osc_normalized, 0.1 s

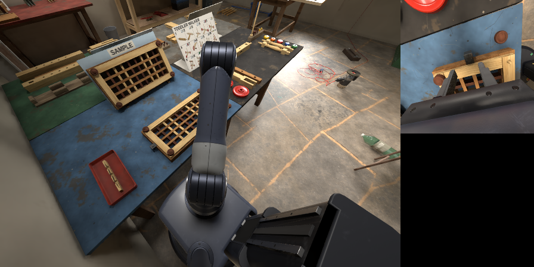R 422 -471 96, 0 1 -100, -100 -3 0, 50. Base. Head -46 56. Camera -10 100 664, 39 -41 -83, -72 -69 0

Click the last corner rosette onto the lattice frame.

[-0.131, -0.043, -0.005, 0.000, 0.000, 0.000, 0.10, 0.000, 0.000, 0.000, 0.000, 0.000]
